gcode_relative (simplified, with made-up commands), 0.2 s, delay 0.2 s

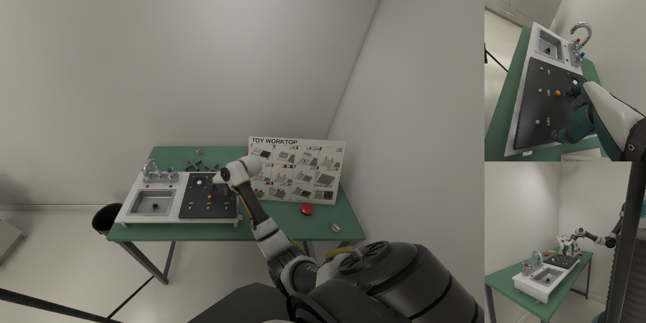R 508 -210 931, 1 0 -100, 84 54 0, 72, tips 15 3 124, 23 91 125, 6 90 125, -10 40 66, -21 39 59. Base. Head -30 44. Camera 63 -44 1569, 62 -36 -70, -50 -87 0

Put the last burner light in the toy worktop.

G91 G1 X-34.2 Y-24.5 Z-0.9 A0.0 B0.0 C0.0 S50.4
M100 (thumb) 0.0 -1.9 0.1
M100 (index) 0.5 2.4 0.1
M100 (middle) 0.0 1.7 0.0
M100 (ring) 0.1 -0.1 -1.2
